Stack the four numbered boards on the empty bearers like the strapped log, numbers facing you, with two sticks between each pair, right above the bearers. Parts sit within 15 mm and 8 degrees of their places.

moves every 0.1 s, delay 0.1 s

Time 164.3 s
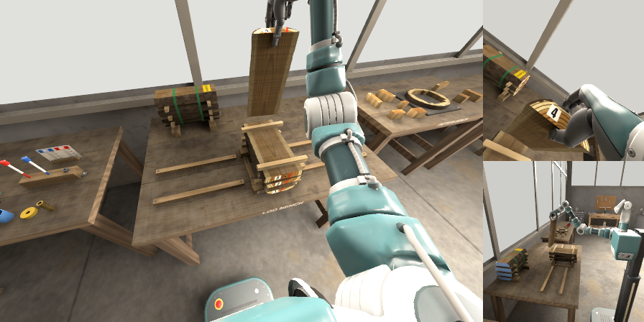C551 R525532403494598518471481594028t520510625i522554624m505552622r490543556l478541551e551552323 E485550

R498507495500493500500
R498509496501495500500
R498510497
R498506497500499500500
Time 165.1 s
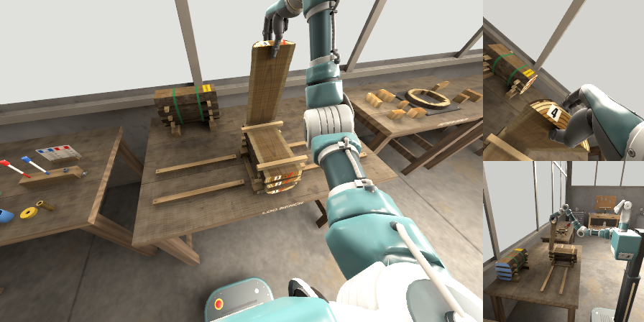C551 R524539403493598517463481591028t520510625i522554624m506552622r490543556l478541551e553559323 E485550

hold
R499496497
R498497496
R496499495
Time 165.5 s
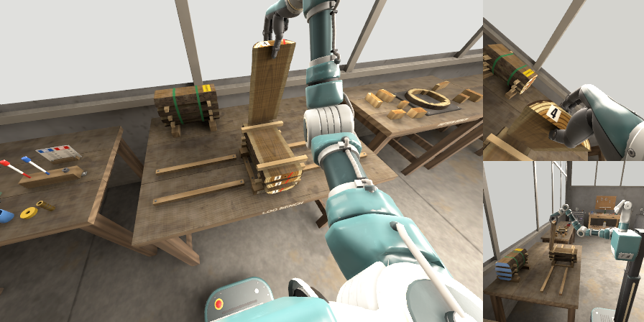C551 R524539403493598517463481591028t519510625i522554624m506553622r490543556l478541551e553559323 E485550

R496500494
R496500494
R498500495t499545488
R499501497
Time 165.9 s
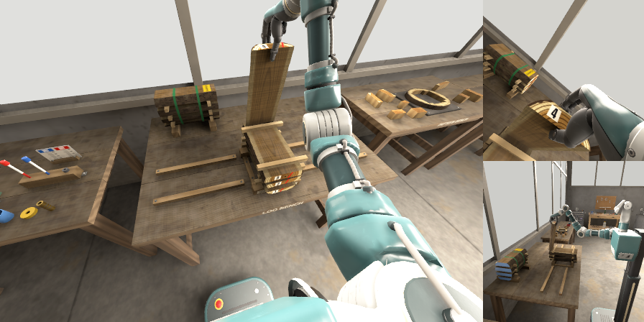C551 R523541401493598517463481591028t519510625i522554624m506553622r490543556l478541551e553561323 E485550

R499501498
R499496497
hold
hold
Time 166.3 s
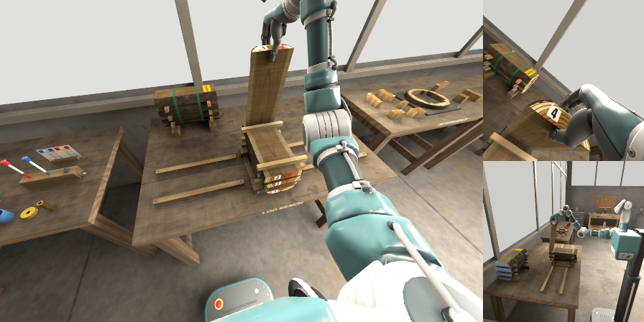C551 R523542401493598517463481591028t519510625i522554624m506553622r490543556l478541551e553562323 E485550

R499496498
hold
hold
R502497485505500501500
R505499472510500503500
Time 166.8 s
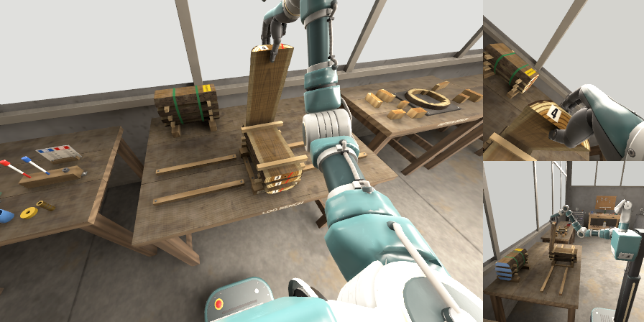C551 R523542401493598518463481591028t519510625i522554624m506553622r490543556l478541551e553562322 E485550

R509503460513501504500
R511506454516500504500
R511510453517500505500t500545488
R510513455517500505500
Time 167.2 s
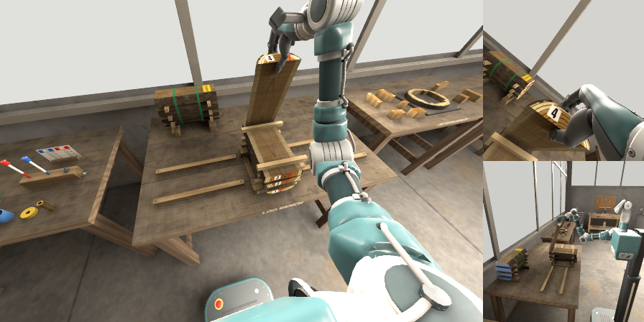C551 R528544386487591539466459585028t519510625i522554624m506553622r490543556l478541551e561580317 E485550

R509516459517500505500
R508518463517500505500e511552460
R507520467517500504500e505553455
R507522470517500504500
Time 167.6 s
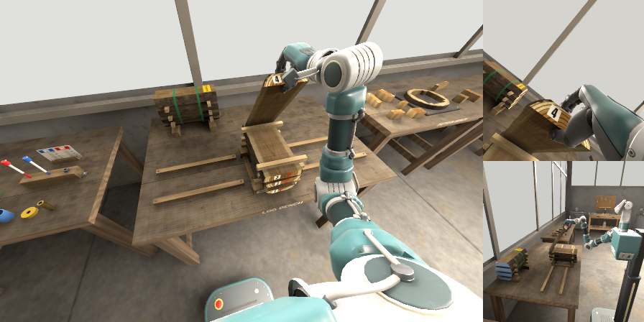C550 R532551370480577560471437572028t519510625i522554624m506553622r490543556l478541551e569602303 E485550

R507524471518500505500
R507524471519500505500
R506526472519501505500
R506528473518501505500
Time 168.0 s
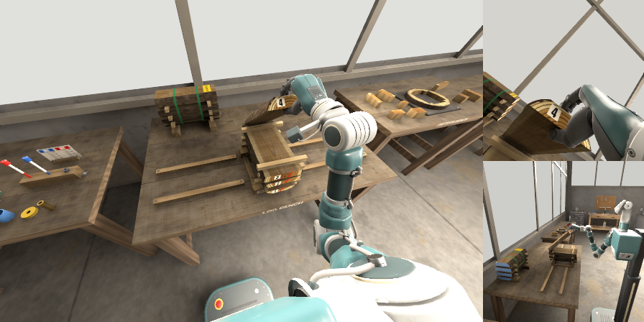C550 R536561359476558578476419553029t519510625i522554624m506553622r490543556l478541551e569623278 E485550

R506531475518500505500
R506532477519500504500
R506532479518500504500e520495423
R505530481516500505500
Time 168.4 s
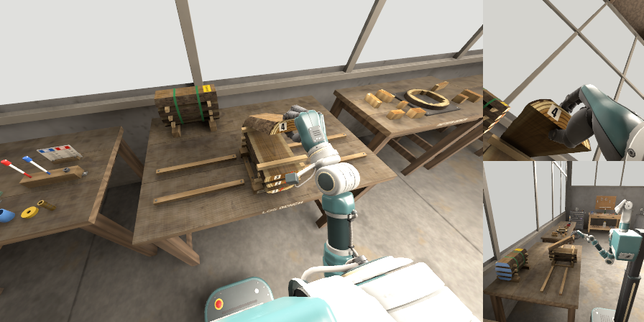C550 R539575350473536589482407532029t519510625i522554624m506553622r490543556l478541551e568634243 E485550

R505531483514501505500
R505537483513501505500
R504542484510500506500
R502544487505500506500
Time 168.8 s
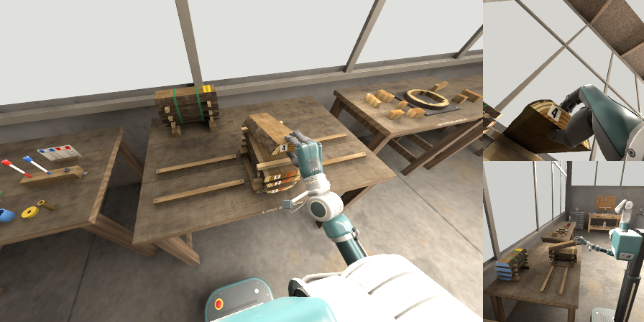C550 R542589343472517595489402515028t519510625i522553624m506553622r490543556l478541551e589621222 E485550

R500539491502501505500
R499528495500500503500t502547487
R499518498498500501500
hold
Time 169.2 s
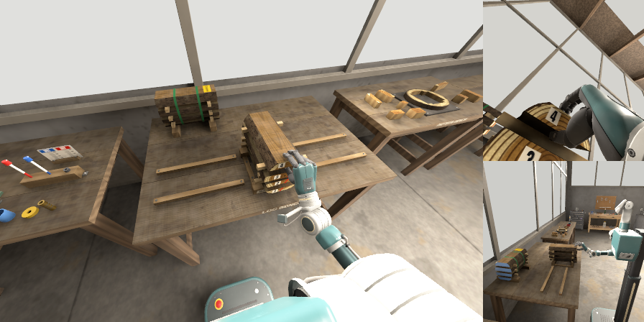C550 R543603340472510595496401510029t517508625i522552623m506552620r490543556l478541551e596616221 E485550

R499503500
hold
hold
R499504500t502530496i498488495m499489494
R499507500t500505500i500498499m500498499
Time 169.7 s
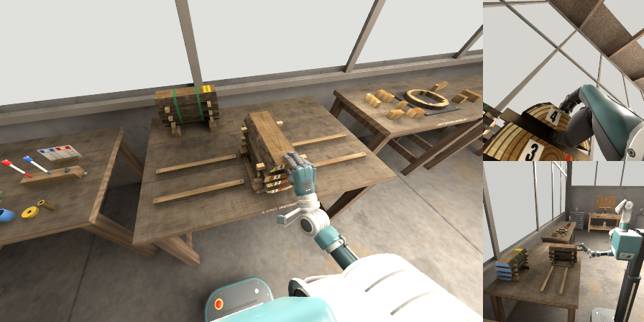C550 R543604340472510596497400509029t517508625i522552623m506553620r490543556l478541551e596616221 E485550

Rt500499500i500501500m501500500
Rt500498500m501501500
R500503498t500497499i500500499
R501503494t500496499i500500499m500501499
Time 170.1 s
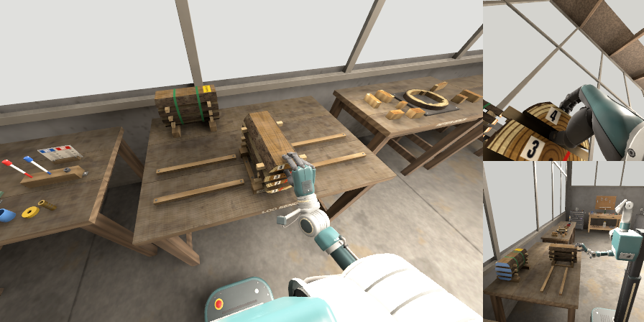C550 R543606340472511595496401511033t517508625i522556624m507556621r490543556l478541551e596616221 E485550

R503502488t499494499i500510500m500511501r500498502l500499501
R505500481499500500500t498490500i500519501m500521503r500499503l500499503
R508495475t498485499i501529500m499528503r500498507l501498506
R511491474t498485498i501521500m500519502r500500505
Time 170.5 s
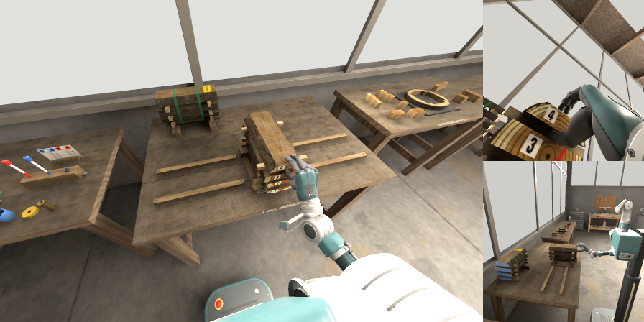C550 R544606335472513595496401513045t516508624i522567625m507568623r490542558l478540552e598613215 E485550

R519490472499500500500t499490499i501510500m500509501r500500502
R526492469498500500500t500503501r500500502l500500502e520459473
R531496467498500500500t500508501
R532499469498500500500t500509500r500500502l500500502
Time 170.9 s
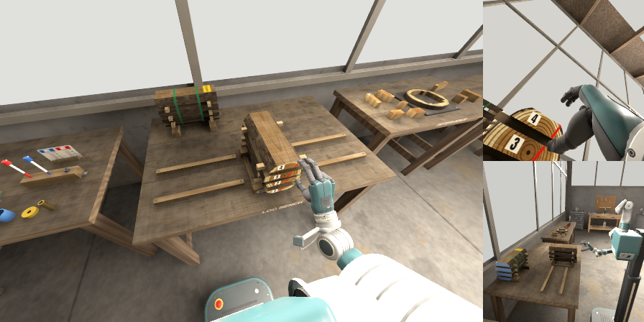C550 R553603323472515595496401515077t515495624i524587625m506587625r490541563l479539557e604600204 E485550

R526500476t500507500r500500502e504470478
R517500485499500500500e495486482
R507500493r500499501l501500501
hold
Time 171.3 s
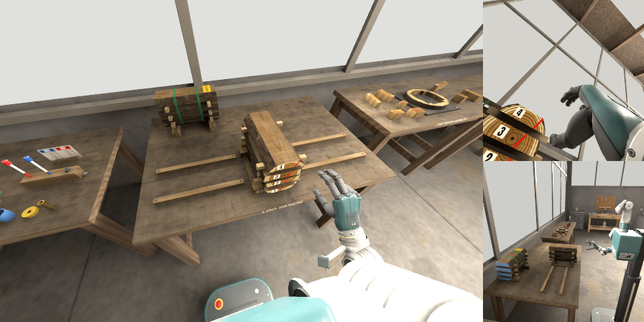C550 R565603313472518594496402517067t515505624i524587625m506587625r490541565l478539559e606586195 E485550

R499500501t500501500
hold
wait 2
R499500502
R499501503
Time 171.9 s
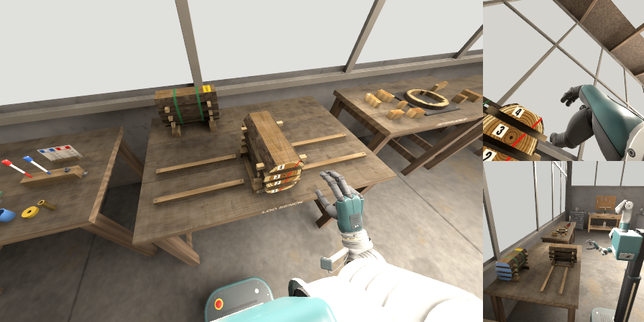C550 R565603313472518594496402517066t515506624i524587625m506587625r490540566l479539560e606586194 E485550

R499501503
hold
hold
hold
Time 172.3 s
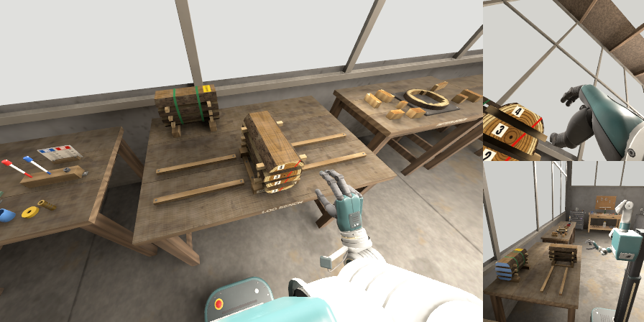C550 R565603313472518594496402517066t515506624i524587625m506587625r490540566l479539560e606587195 E485550

hold
hold
hold
hold
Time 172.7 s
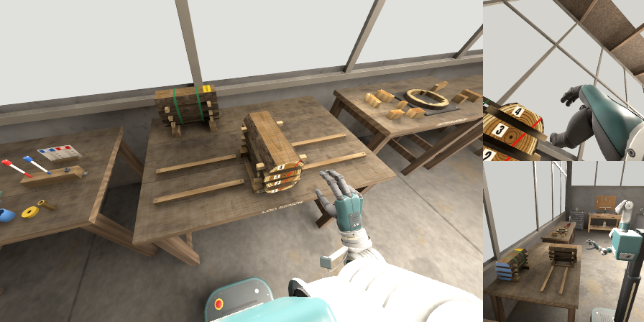C550 R565603313472518594496402517066t515506624i524587625m506587625r490540566l479539560e606587195 E485550

hold
hold
hold
hold
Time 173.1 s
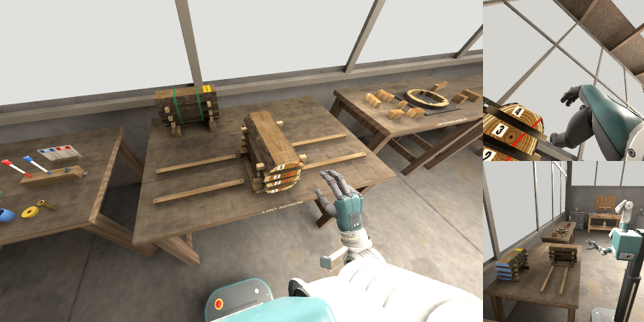C550 R565603313472518594496402517066t515506624i524587625m506587625r490540566l479539560e606587195 E485550

done
